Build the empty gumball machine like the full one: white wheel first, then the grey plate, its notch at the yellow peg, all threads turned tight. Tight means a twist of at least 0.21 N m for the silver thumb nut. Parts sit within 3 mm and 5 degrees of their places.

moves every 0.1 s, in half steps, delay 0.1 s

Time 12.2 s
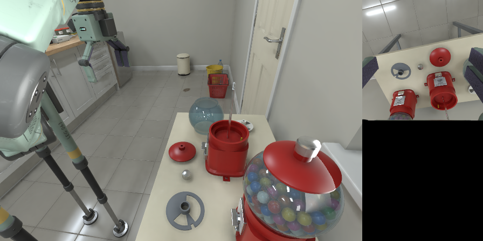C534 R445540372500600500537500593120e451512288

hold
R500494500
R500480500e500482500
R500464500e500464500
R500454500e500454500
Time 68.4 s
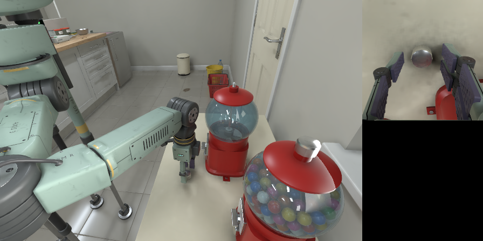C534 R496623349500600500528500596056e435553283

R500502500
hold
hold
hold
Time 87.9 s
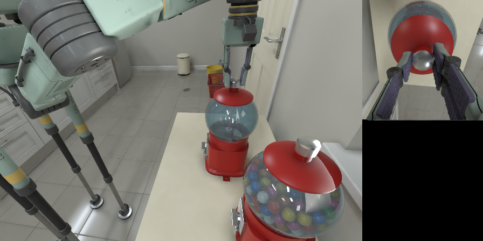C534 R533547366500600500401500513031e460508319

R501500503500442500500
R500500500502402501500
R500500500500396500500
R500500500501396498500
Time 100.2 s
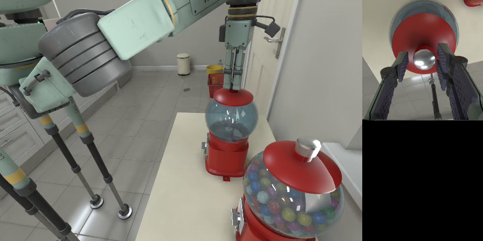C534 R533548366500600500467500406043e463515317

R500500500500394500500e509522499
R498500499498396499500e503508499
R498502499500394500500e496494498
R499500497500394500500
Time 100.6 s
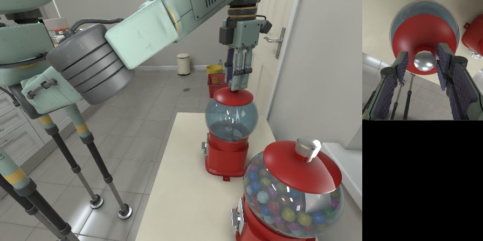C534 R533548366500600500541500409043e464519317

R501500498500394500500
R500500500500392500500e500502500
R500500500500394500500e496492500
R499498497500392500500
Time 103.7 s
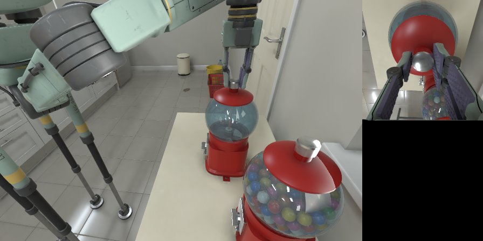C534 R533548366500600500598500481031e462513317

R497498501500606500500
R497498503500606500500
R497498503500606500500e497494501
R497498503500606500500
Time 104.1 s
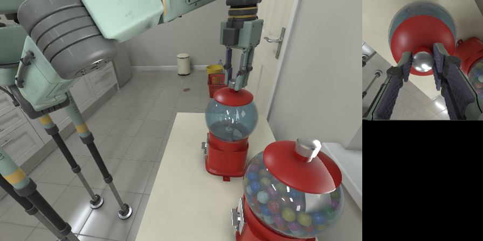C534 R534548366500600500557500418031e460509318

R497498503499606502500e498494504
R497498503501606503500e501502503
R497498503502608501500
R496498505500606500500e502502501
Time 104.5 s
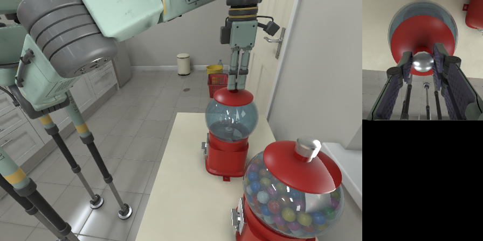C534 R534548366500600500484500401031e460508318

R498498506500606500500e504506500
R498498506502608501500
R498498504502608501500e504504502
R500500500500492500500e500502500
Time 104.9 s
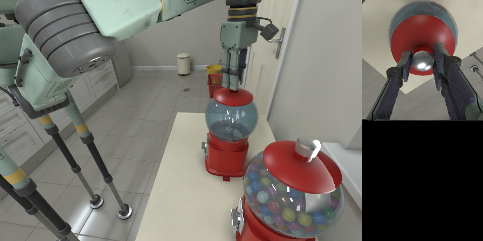C534 R533548366501600500420501440031e459508318

hold
hold
hold
hold
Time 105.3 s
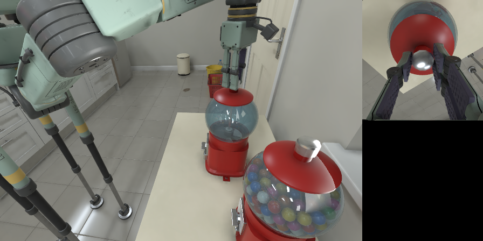C534 R533548366500600500428500431031e459508318

R504500502501498498490
R504500502503500499500
R506500502503514499500
R504500502501528498500
R504500502501534498500
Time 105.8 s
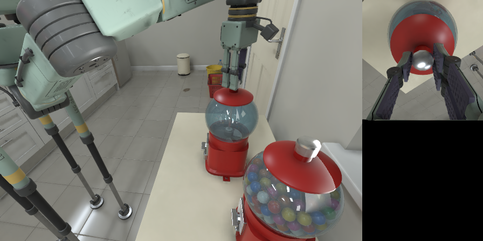C534 R533548366500600500424500435030e459508318

R504500502501534498500e503504499
R504500502501522498500
hold
hold
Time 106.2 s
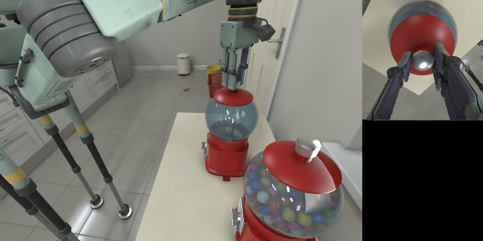C534 R533548366500600500413500450030e459508318

R500500500500500500500
hold
hold
hold
R500500500500500500516
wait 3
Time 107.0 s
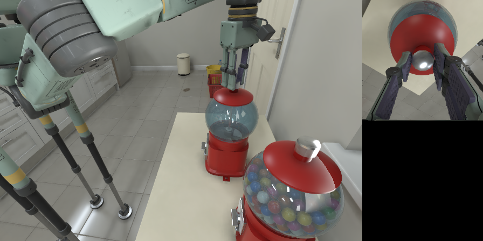C534 R533548366500600500413500450035e459508318

hold
hold
hold
R502490501500502500500
R504478502501502498540
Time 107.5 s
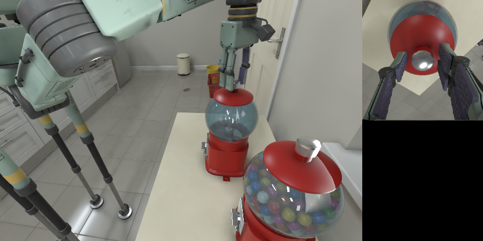C534 R533548366500600500413500450046e459508318

R499458502501502498540
R491442501500500500540
R465438501500500500540e484480498
R435444501e473490471
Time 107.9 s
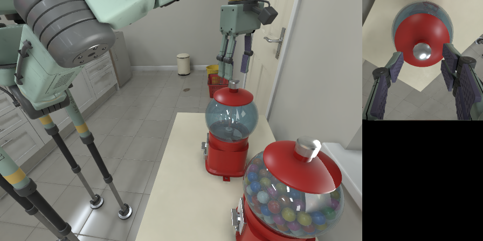C534 R532538366501600500413501451061e459505320

R413454496e458488456
R405462495e448480454
R408470496
R423476498
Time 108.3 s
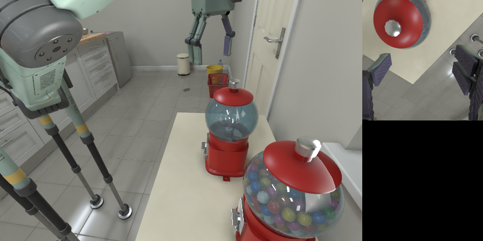C534 R514529366502600500413502451090e450501313

R445484497
R466490499
R483496499
hold
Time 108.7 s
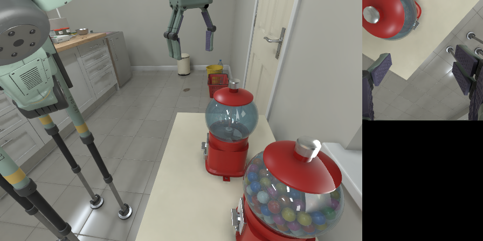C534 R504526365502600500413501451090e442499308

hold
R500500500
hold
hold
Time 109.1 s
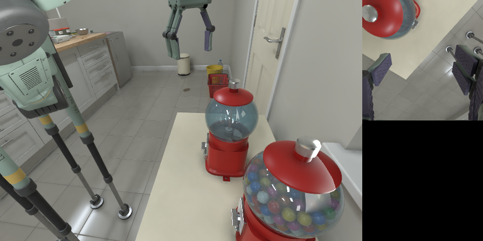C534 R504526365501600500413501451090e442498308

hold
hold
hold
hold
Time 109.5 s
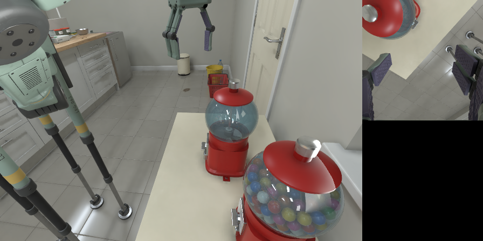C534 R504526365501600500413501451090e442498308

hold
hold
hold
hold
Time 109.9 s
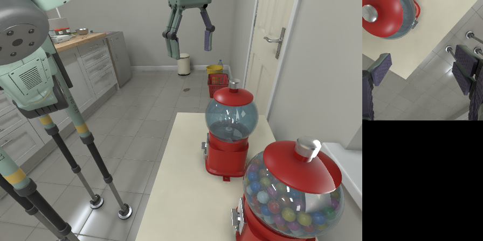C534 R504526365501600500413501451090e442498308

done
